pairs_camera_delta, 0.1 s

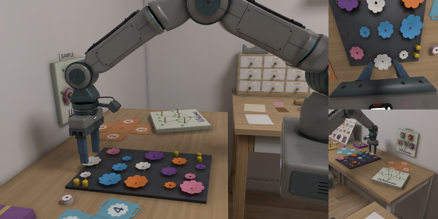R -207 123 777, 2 96 28, -21 28 -94, 59. Base. Camera 1175, -2 -96 -28

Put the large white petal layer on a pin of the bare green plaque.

position x=+0 y=+10 z=+5 rotation rx=+0.0 ry=+0.1 rz=+0.0 | base forward=+0 left=+0 turn_left=+0.0
